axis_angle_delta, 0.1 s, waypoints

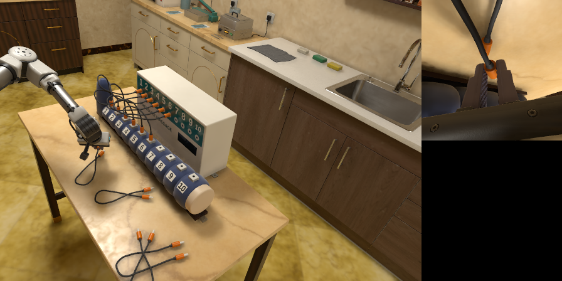R 651 32 857, 30 46 -84, -82 58 2, 14. Base. Camera 281 -960 1687, 58 56 -59, 75 -64 13

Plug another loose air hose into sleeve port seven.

position: 2.4 -2.5 0.1; rotation: -0.04 0.01 -1.00 15.6; gripper: 0.0
base: 0.0 0.0 0.0
